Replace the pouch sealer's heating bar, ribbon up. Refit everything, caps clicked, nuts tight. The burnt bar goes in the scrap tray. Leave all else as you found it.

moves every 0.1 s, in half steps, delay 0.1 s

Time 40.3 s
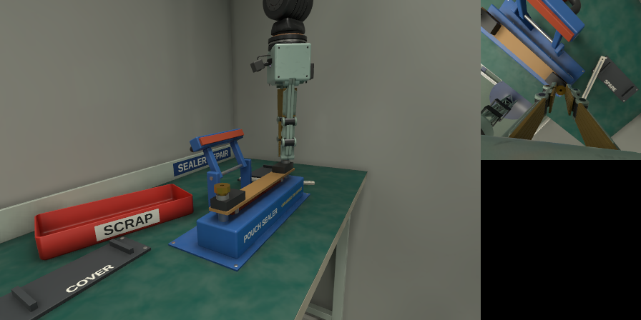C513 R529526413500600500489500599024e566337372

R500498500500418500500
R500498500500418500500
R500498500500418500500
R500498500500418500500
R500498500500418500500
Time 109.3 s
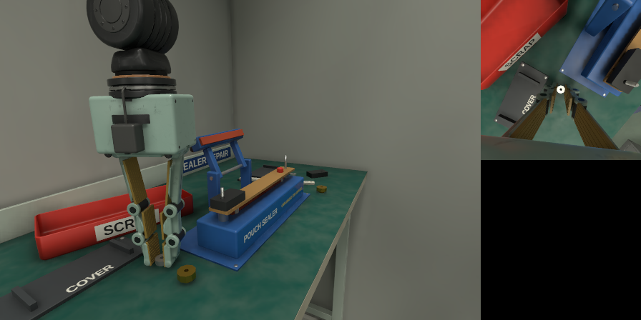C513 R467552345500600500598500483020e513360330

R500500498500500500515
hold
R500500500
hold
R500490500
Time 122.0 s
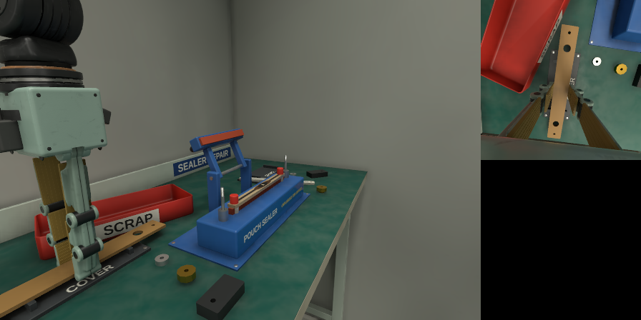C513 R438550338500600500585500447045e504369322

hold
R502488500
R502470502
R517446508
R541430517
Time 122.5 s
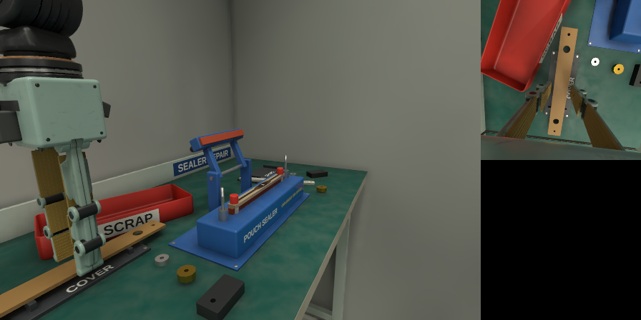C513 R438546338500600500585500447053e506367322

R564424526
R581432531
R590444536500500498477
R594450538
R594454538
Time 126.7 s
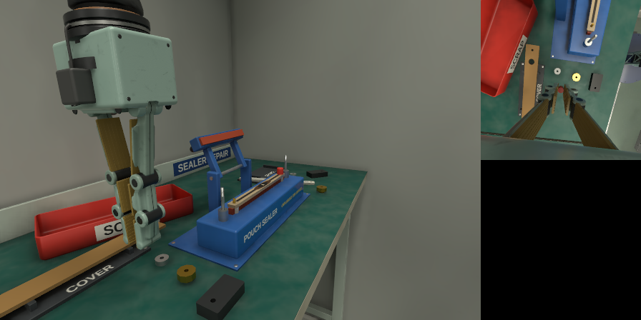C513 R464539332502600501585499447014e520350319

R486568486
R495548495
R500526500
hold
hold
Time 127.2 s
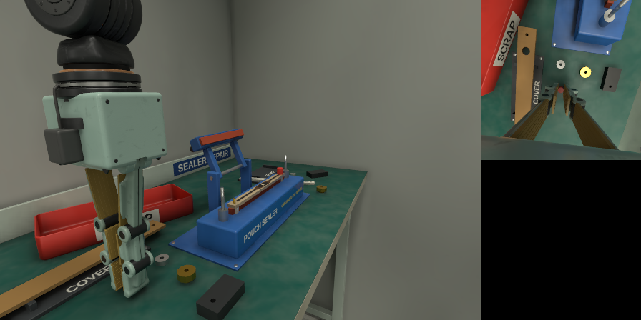C513 R460552330500600500585500447015e510361319

hold
R500502500500500500516
hold
hold
hold
hold
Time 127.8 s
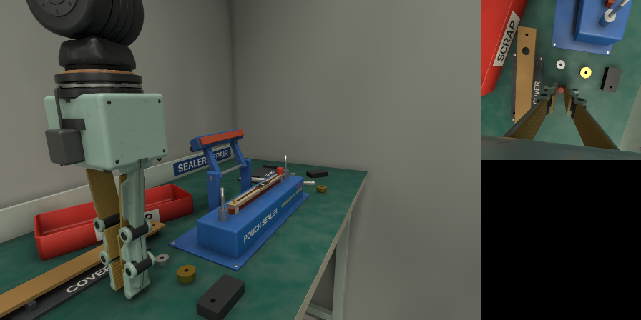C513 R460552330500600500585500447025e510361319

hold
R500496500
R500480500
R502460500
R505432503
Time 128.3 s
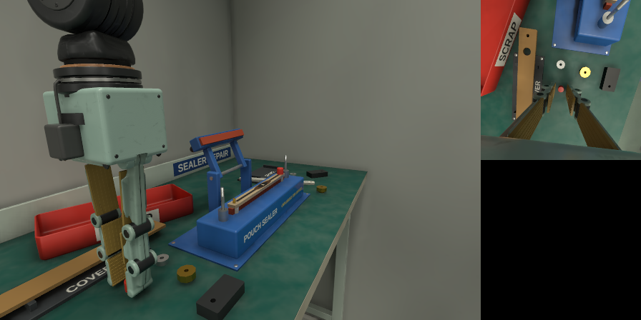C513 R460550330500600500585500447031e511360319

R509410507
R518398516
R530402526
R544418542
R562434554
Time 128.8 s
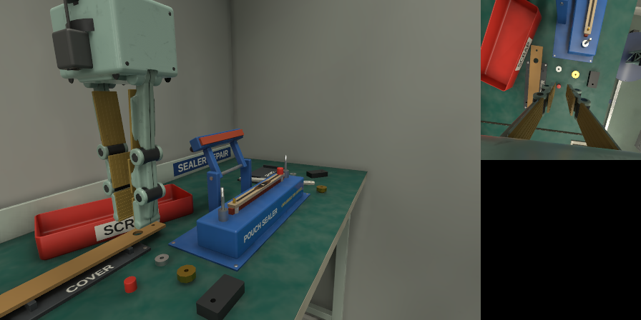C513 R465526334499600500585501447031e526343318

R573460565
R580482572
R581496576
R581502578
R578504580
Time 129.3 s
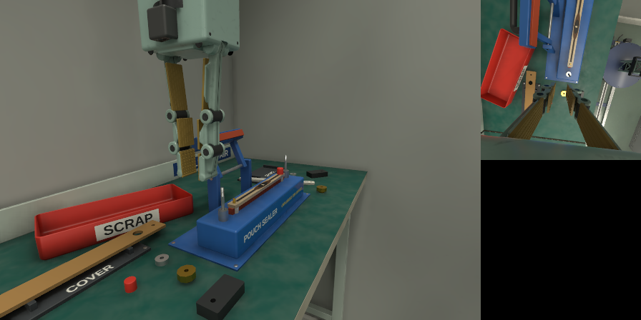C513 R485518352499600499585501447031e542333328

R576504584
R572504587
R570506587
R567506590
R565506592
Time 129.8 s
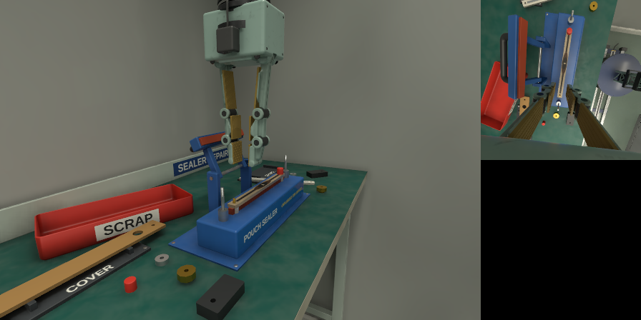C513 R504519374499600499585500447031e552331343

R563508594
R559512595
R557520595
R555532589
R541548567
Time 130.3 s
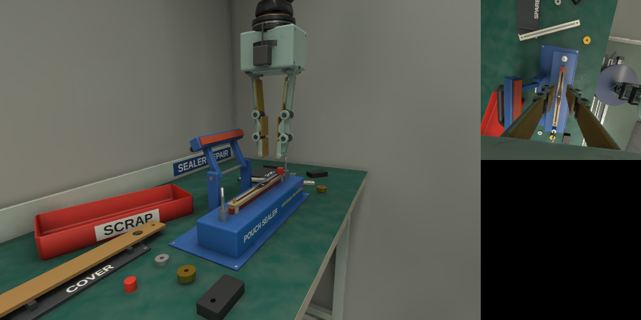C513 R520522398499600498585500447031e561333359

R526558541
R511552521
R507538507
R502518502
R500506500
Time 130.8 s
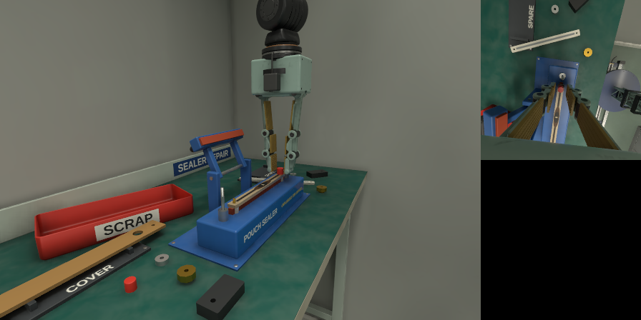C513 R525534406500600499585500447031e559341371

R500500500
hold
hold
R500500500500500500469
hold
hold
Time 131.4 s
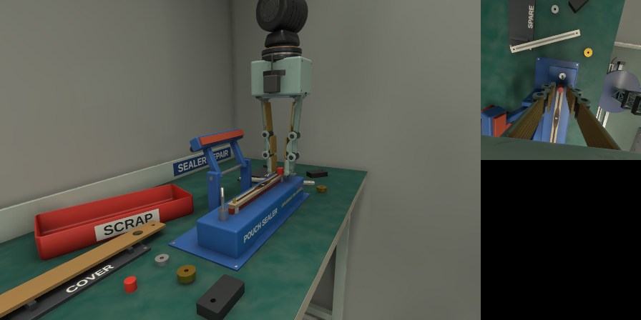C513 R525534406500600500585500447031e558342371

hold
hold
hold
hold
hold
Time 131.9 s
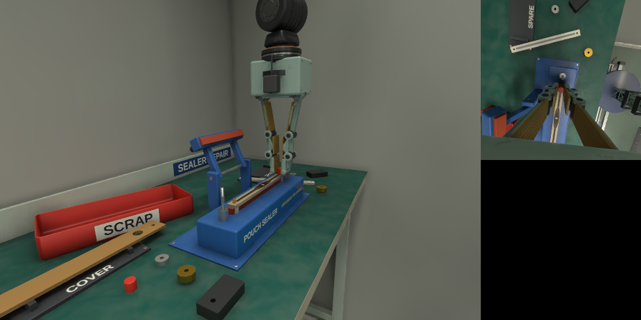C513 R525534406500600500585500447014e558342371

R500496500
R500488500
R502476500
R504464497
R517470490
R537496477
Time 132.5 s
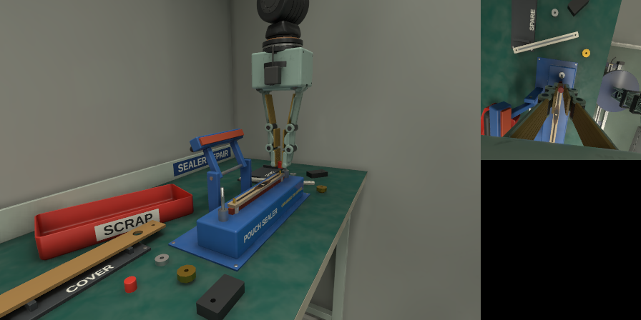C513 R526529406500600500585500447014e561339369

R558518464
R567538459
R565558459
R559570462
R545570472
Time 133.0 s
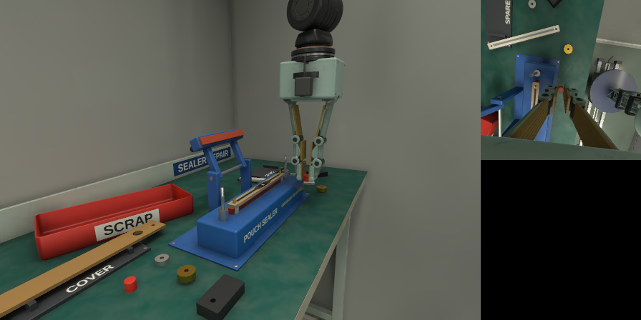C513 R541538396499600500585501447014e563339371

R528566482
R511552490
R502536498
R500518500
R500506500
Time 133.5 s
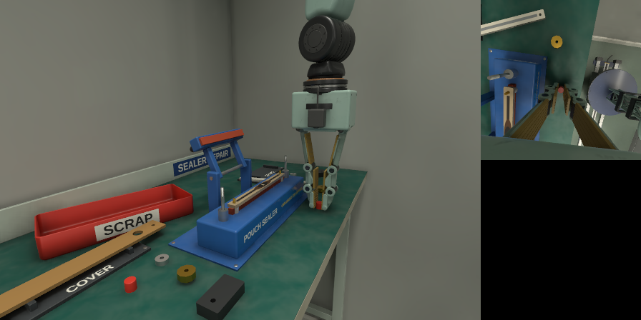C513 R546552392500600500585500447014e556350381

hold
hold
R500502500500500500516
hold
hold
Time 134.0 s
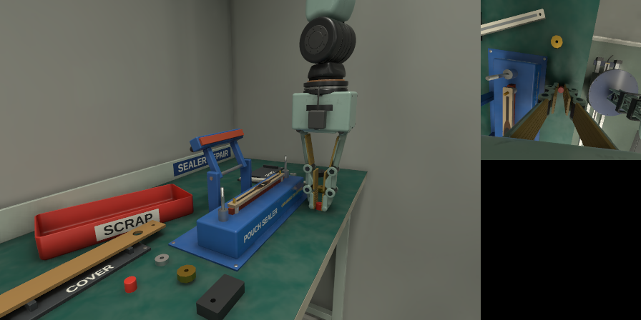C513 R546552393500600500585500447020e556351381

hold
R500488500
R500470500
R492446497
R477422495
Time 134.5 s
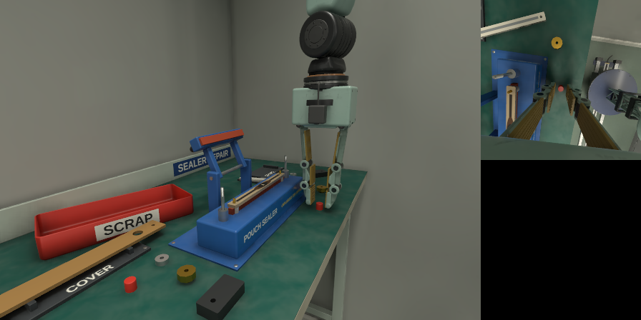C513 R546548393500600500585500447031e558348380

R452418488
R427430482
R406454477
R396472474
R396492474
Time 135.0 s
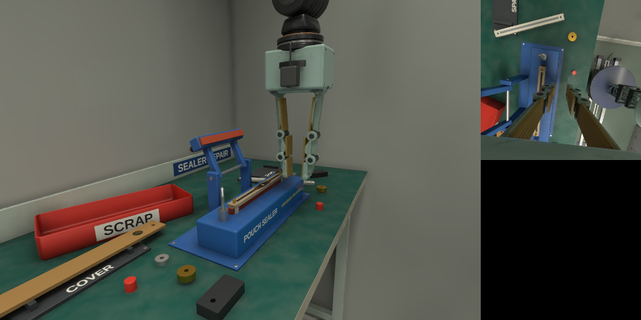C513 R529531388501600501585500447031e559335362

R402514475
R429526481
R464534491
R492528499
hold
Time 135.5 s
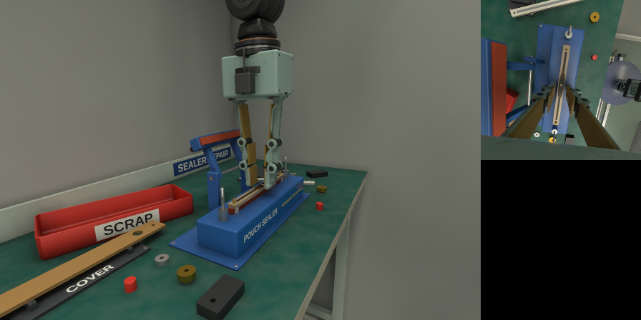C513 R511535384502600500585499447031e546341356

hold
hold
R500502500
hold
hold
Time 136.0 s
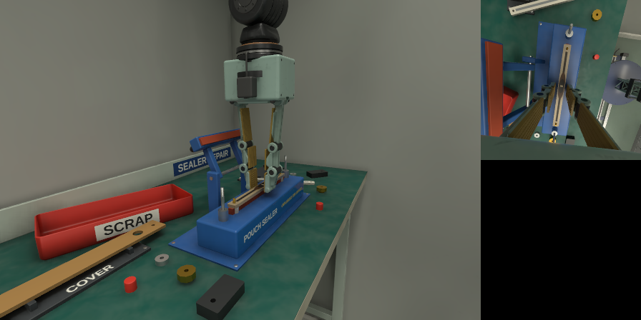C513 R511536384500600500585500447031e546342358

hold
R500500500500500500469
hold
hold
hold
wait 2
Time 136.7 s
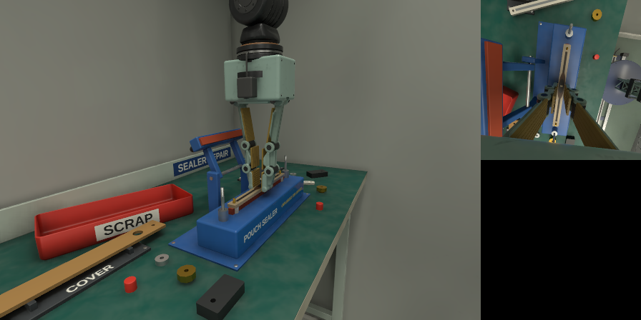C513 R511536384500600500585500447017e546342358

R500490500
R500474500
R499450496
R495430491500502500500
R480422474
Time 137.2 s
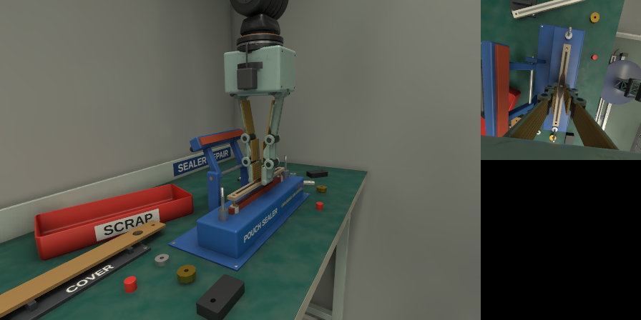C513 R511531384500600500585500447016e549338355

R461426453500506498500
R444446431500508498500
R434470416498508498500
R430494413498508500500
R430510413496508503500
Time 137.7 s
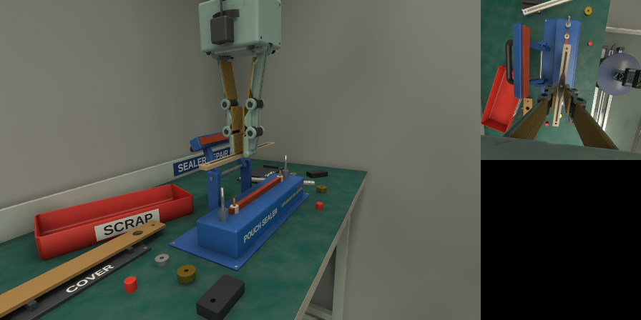C513 R500515370501600502581500442016e552329339

R424516418496510503500
R415520427496512503500
R404524449496512503500
R398526478496512503500
R396528510497514505500
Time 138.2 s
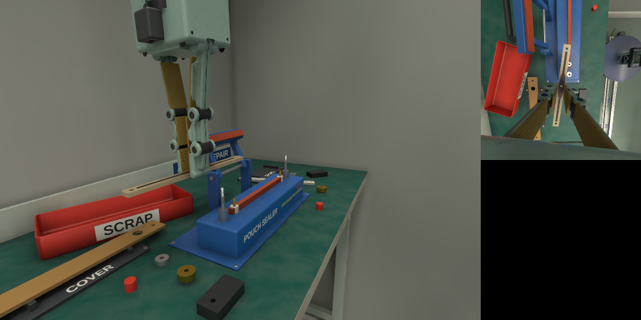C513 R479518350502600502575500434016e538335327

R398526538499514504500
R407522561499512506500
R416522576501510506500
R423524583501510506500
R425528585503510506500
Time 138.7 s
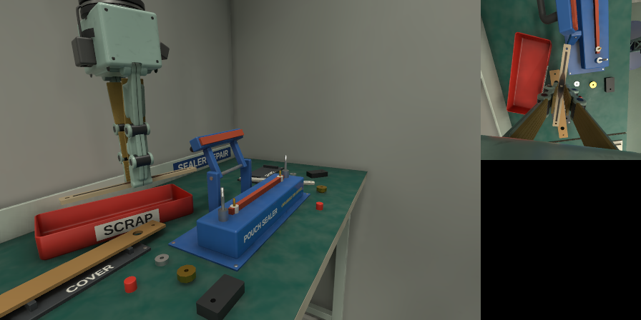C513 R454524360502600499567498426016e524350334

R430540580503508504500
R437550573503508504500
R453554555
R474546532505502505500
R490530514
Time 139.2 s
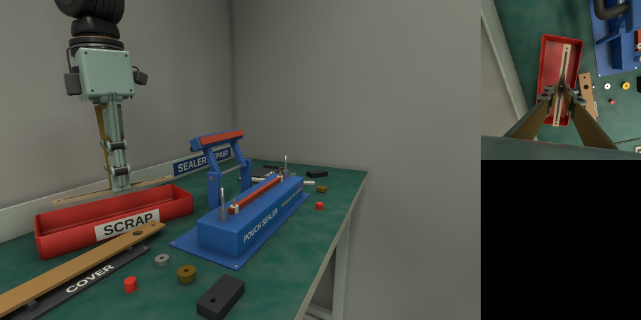C513 R437534379503600498562497421016e513368346

R499514504
hold
hold
R500520502
R500540502
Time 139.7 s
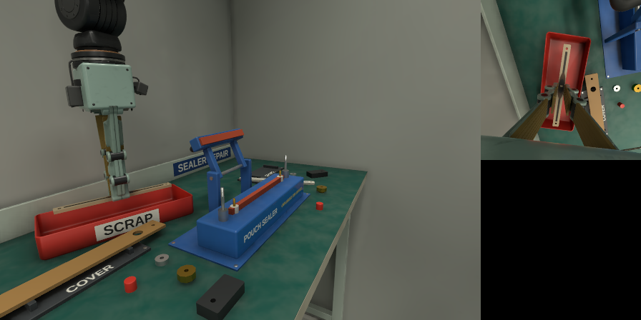C513 R435538381500600501562500421016e512370346

R500554502
R500550500
R498542500
R500534500
R500518500
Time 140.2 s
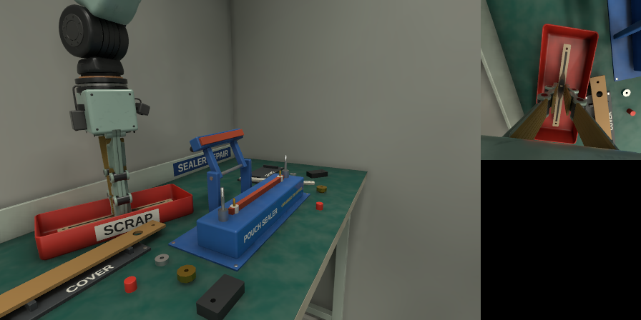C513 R435550381501600500562500421016e507378348

hold
hold
hold
R500502500500500500514
hold
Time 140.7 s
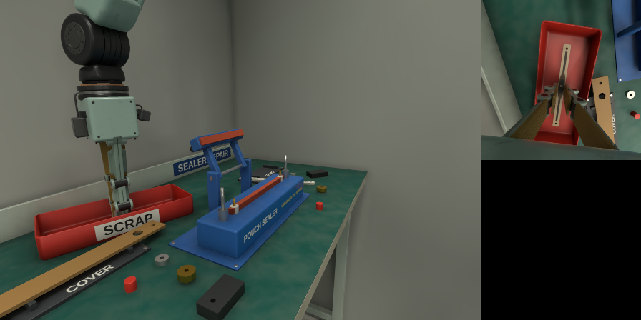C513 R435552381500600500562500421016e507379349

hold
R502502500
R502500500
R500486500
R500466500
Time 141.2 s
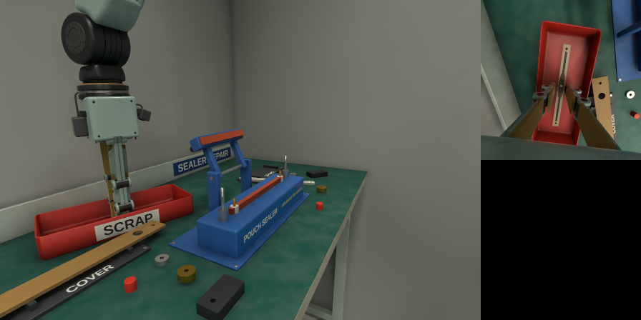C513 R435552381500600500562500421031e507379349

R500442500
R500426502
R503412504500502498500
R505400509
R510396517498504498500
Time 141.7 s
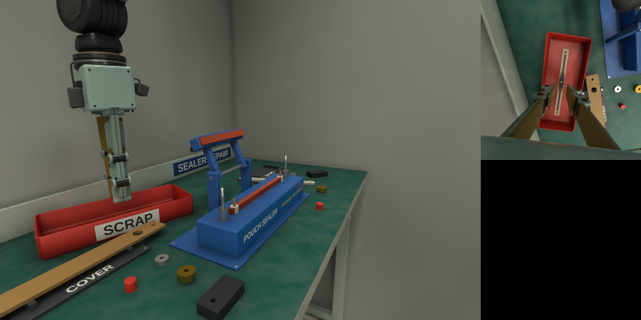C513 R436536381500600501561501421031e513369346

R514400528498506498500
R522410543500510498500
R530424558500512498500
R541454577500516498500
R546486589498520498500
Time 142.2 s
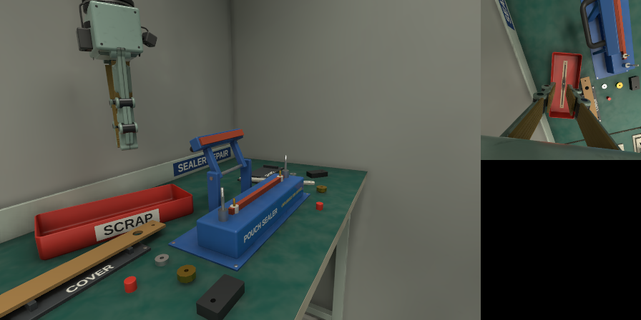C513 R440511390500600501555501417031e525355347

R549514592500520498500
R553528592500520500500
R554536585502520500500
R560538583502520500500
R563538576502520500500
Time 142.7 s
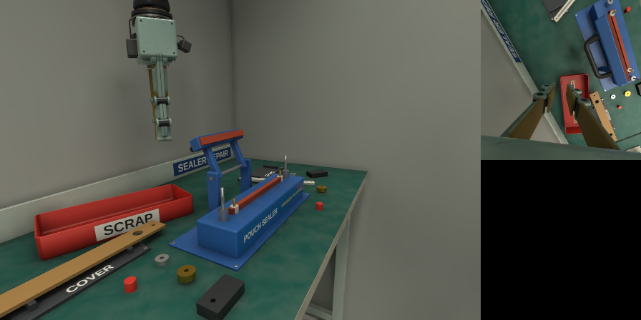C513 R454513414500600499539499408031e532357362

R570538571502520500500
R577542564502522500500
R583542557504522499500
R587540547504522499500
R590538538502520500500
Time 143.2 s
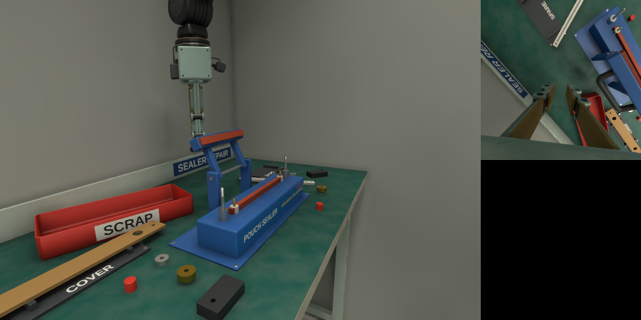C513 R473524432499600499521499402031e539360375

R595538531502520500500
R598536523502520500500
R599534515502520498500
R598534511502520498500
R598538511500518498500
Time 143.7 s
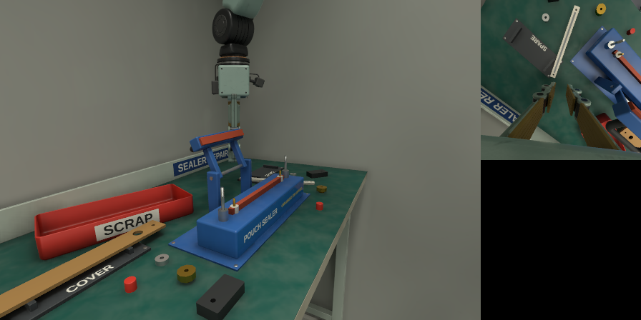C513 R499534440498600500502500400031e550358385

R598538509500518500500
R594538509500518498500
R584536507502516498500
R557532504502510498500
R533524504500506498500
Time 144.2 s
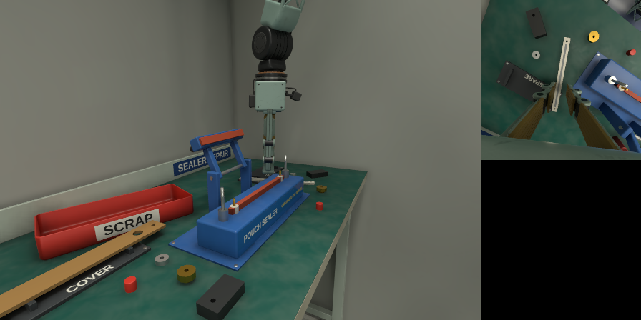C513 R524544442497600501485501401031e561358393

R512512502
hold
R500500498
hold
hold
